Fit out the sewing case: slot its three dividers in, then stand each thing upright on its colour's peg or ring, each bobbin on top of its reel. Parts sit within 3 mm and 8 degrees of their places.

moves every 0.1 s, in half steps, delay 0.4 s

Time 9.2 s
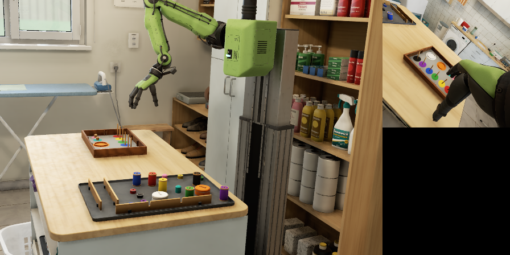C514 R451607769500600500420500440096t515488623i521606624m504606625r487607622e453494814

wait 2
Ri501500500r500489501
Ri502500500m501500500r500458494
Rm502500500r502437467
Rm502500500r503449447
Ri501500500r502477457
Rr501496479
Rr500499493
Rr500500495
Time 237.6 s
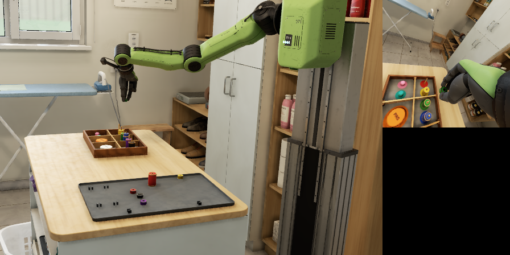C514 R432596746494600502521499598015t516529625i524558626m507559625r490542559e503550730

R500542500e500544500
R500542500e500544500
R500544500e500544500
R500546500e500544500
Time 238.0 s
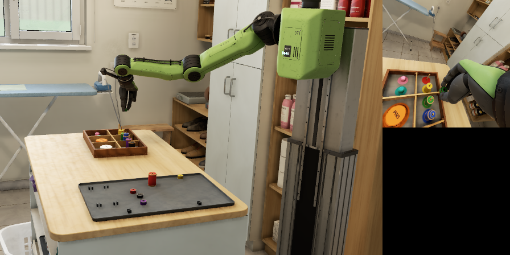C514 R432607746494600502521499598015t516529625i524558626m507559625r490542559e504560730

R500542500e500544500
R500534498e500542502
R500522500e500532502
R500510500e500516502
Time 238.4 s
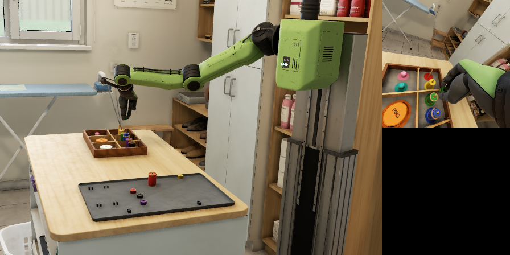C514 R432616746494600502521499598015t516529625i524558626m507559625r490542559e503569730

hold
hold
hold
hold
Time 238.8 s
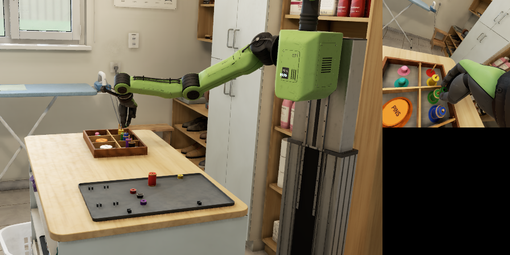C514 R432624746494600502521499598015t516529625i524558626m507559625r490542559e503578730

hold
hold
hold
Rt500506499
hold
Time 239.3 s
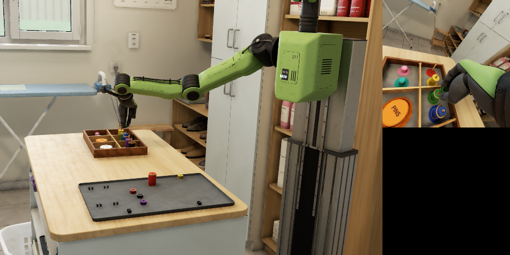C514 R432624746494600502521499598015t516529625i524558626m507559625r490542559e503578730

hold
R498502500
R496504501500500502500
R498508502500498502500
R500510502
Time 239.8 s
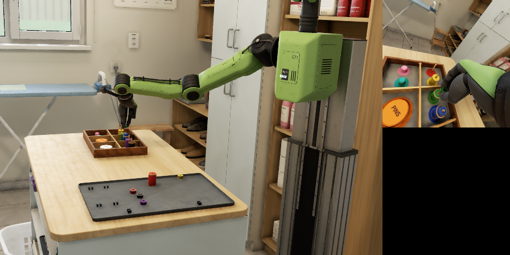C514 R432624746494600502521499598015t515529625i523558626m507559625r490542559e503579730

R500510500
R500508500500498502500
R500506500
hold
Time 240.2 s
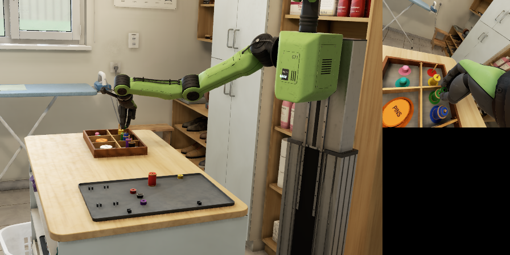C514 R431625746493600502520499598015t515529625i523558626m507559625r490542559e503579730

R500502500500500500500
R500502500t502507498i500495498
Rt502510497i499494498m499498499
R500508500t503516495i499491497m499495498r500500499
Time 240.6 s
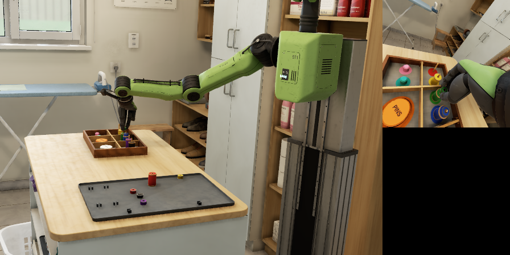C514 R431627746492600502519499598014t515529625i523558626m507559625r490542559e504579730

R500516500500498500500t503520494i498489496m499493497r500500498
R500520500500496500500r500501498
R500524500500494500500t503520494i497487496m500492497r500501498
R500526500t503519494i497487495
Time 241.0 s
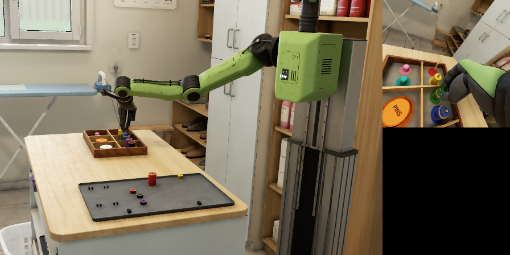C514 R431627746492600502519499598014t515530624i524558626m506559625r490542559e504579730

R500522500500496498500
R500506500500500498500
R500496498500504498500
R500496500
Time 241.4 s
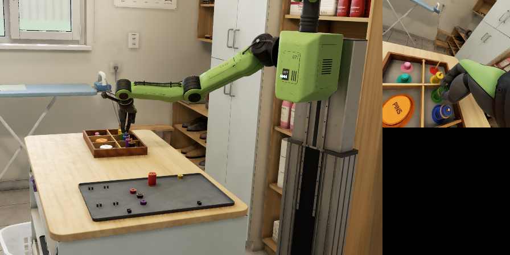C514 R431630746492600502516499599011t514532624i525558626m506559625r490543557e504580730

R500496500
Rt504513497i497491497m500495498r500500499
Rt504514496
Rt503511497i497492497
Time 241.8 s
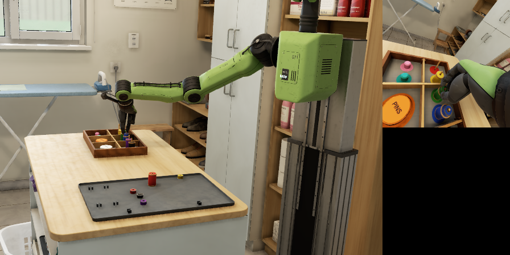C514 R431631746493600502517499599011t514532624i525557626m506559625r490543556e504581730

Rt501504499i499497499m500498499r500500501
R500496498t500499500i501500500m500501500r500500501
Rt500498500i501502500m500502500
R500494500t500497500i500503500m500503500
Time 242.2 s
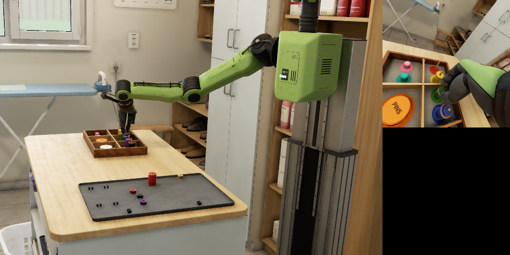C514 R431630746493600502517499599012t514531624i525558626m506559626r490543555e504580730

R500478500500504500500t500496499i500504499m500504499
R497464493t501490499i499514499m500512499r500498504
R486458470498484502500t501490500i499514500m500513500r500497506
R474462441496462501500t501493500r500498507
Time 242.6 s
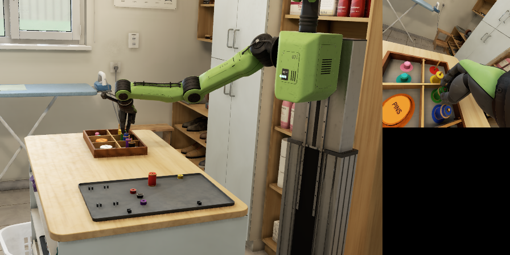C514 R431630746493600502517499599016t514529625i526559626m506561626r490543556e504580730

R471474411494444501500i499504500m500504500r500499505
R473486393494434501500r500500504
R482496381496430501500
R490498375497428503500
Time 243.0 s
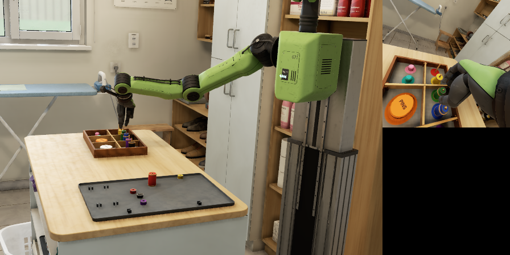C514 R429622742492600500510501600038t515520624i525573626m506573625r490540561e504579730

R501502369497430503500
R510504365498432502500
R520504365498434502500
R528504367497438503500
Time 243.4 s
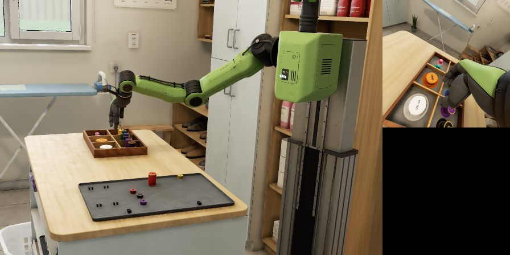C514 R425620718493600493462504592041t515518624i524575625m506575625r490540566e506584726

R538506369497440503500
R546508371497442503500
R553508375497444503500
R559508376497446505500
